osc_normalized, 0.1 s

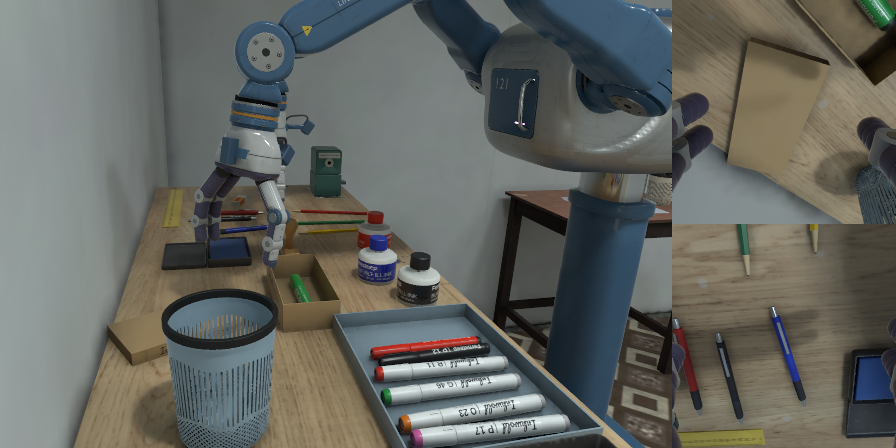R 622 -98 95, 1 -1 -100, 3 100 -1, 126, tips 0 -75 146, 12 74 147, -12 74 147. L 710 258 105, 15 6 -99, -64 77 -5, 95, tips 0 57 145, 12 -56 147, -12 -55 147. Camera 749 893 330, -25 -92 -30, -97 25 4

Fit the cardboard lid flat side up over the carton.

[0.000, 0.000, 0.000, 0.000, 0.000, 0.000, -1.00, 0.000, 0.000, 0.000, 0.000, 0.000, 0.000, 0.000, 0.000, 0.000, 0.050, 0.017, -0.029, 0.010, -0.005, -0.109, -0.52, 0.000, 0.000, 0.000, 0.000, 0.000, 0.000, 0.000, 0.000, 0.000]
